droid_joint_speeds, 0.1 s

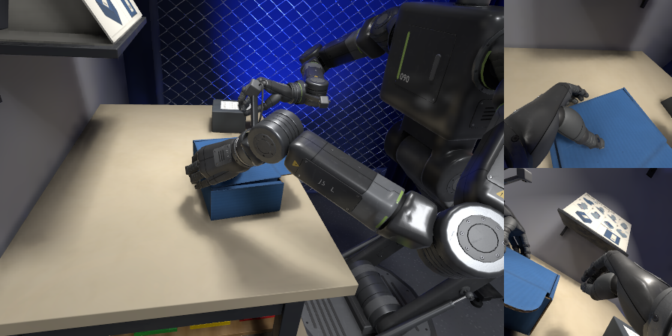R joints 36 61 -71 137 -42 -63 96, 443 -163 936, 77 17 -61, 61 6 79, 0, tips 15 39 125, 21 55 126, 4 55 126, -12 55 121, -27 57 109. L joints 47 32 -44 96 61 -58 58, 533 41 883, -16 -71 -68, -98 6 18, 92, tips 15 6 124, 22 -100 125, 4 -101 125, -12 -100 122, -28 -99 105. Torso joints 269. Base. Camera 601 644 1234, -20 -84 -50, -98 18 8

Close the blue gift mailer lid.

[-0.05, -0.35, -0.08, 0.05, -0.11, -0.27, -0.30, 1.00, 0.000, 0.000, 0.000, 0.000, 0.000, 0.000, 0.000, 0.000, 0.000, 0.000, 0.000, 0.000, 0.000, 0.000, 0.000, 0.00, 0.00, 0.00, 0.00, 0.00, 0.00, 0.00, 0.05, 0.000, 0.000, 0.000, 0.000, 0.000, 0.000, 0.000, 0.000, 0.000, 0.000, 0.000, 0.000, 0.000, 0.000, 0.000, 0.000, 0.000, 0.000, 0.00]
